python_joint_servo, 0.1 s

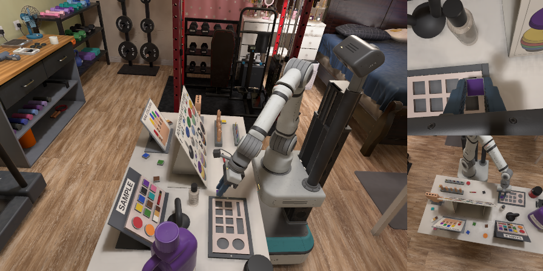R joints -50 8 115 -22 42 70, 418 334 870, 38 6 -92, -8 -99 -10, 26. Torso joints 284. Camera 554 981 1607, -7 -80 -59, -100 5 5
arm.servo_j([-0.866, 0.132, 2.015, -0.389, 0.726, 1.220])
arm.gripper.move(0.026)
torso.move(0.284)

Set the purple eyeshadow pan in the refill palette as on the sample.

arm.servo_j([-0.898, 0.165, 2.027, -0.411, 0.691, 1.280])
arm.gripper.move(0.021)
